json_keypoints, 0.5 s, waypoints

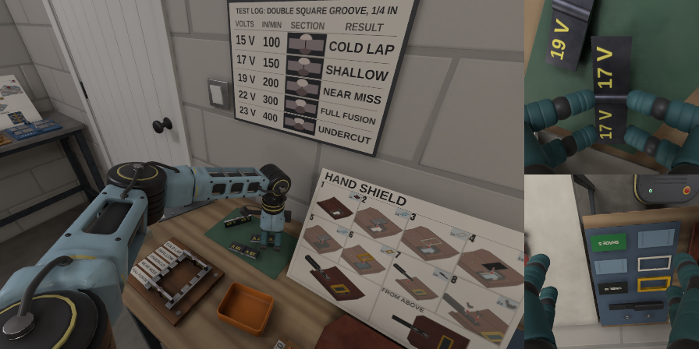R 275 -386 1116, 0 0 -100, 0 100 0, 112, tips 19 -66 131, 19 66 131, -19 66 131, -19 -66 131. L 529 360 841, 1 -1 -100, 85 53 0, 21, tips 19 18 108, 19 -19 108, -19 -19 109, -19 18 109. Base. Head 40 33. Camera 121 57 1411, 64 54 -55, 64 -77 0
{"right": {"points": [275.6, -386.1, 1235.6, 275.4, -451.8, 1115.5, 275.3, -320.1, 1115.6], "thumb": [18.6, -65.8, 131.2], "index": [18.6, 65.7, 131.2], "middle": [-18.6, 65.7, 131.2], "ring": [-18.6, -65.7, 131.2]}, "left": {"points": [528.6, 361.1, 961.3, 547.0, 371.1, 841.3, 511.8, 349.4, 841.3], "thumb": [18.6, 18.3, 108.4], "index": [18.6, -19.2, 108.4], "middle": [-18.6, -19.1, 108.7], "ring": [-18.6, 18.4, 108.7]}, "base": [0.0, 0.0, 0.000], "head": [0.697, 0.576]}

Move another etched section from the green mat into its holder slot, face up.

{"right": {"points": [275.3, -386.2, 1235.5, 275.2, -451.9, 1115.5, 275.1, -320.2, 1115.6]}, "left": {"points": [479.3, 438.9, 996.7, 487.5, 450.4, 876.8, 472.8, 428.1, 876.6], "thumb": [18.6, 14.6, 106.3], "index": [18.6, -14.0, 105.4], "middle": [-18.6, -13.0, 105.6], "ring": [-18.6, 12.3, 105.6]}}
